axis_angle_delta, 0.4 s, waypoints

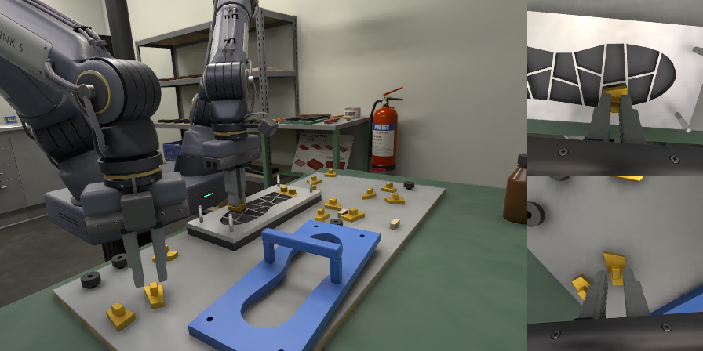R 477 -294 51, 0 0 -100, 49 87 0, 17. L 393 -46 61, 0 0 -100, 0 -100 0, 9. Base. Camera 831 -477 266, -62 74 -25, 77 63 -6

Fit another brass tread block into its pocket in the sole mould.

right position: 0.0 0.2 0.0; rotation: -0.93 -0.29 -0.21 0.1
left position: 0.0 0.1 0.0; gripper: 0.0
base: 0.0 0.0 0.0
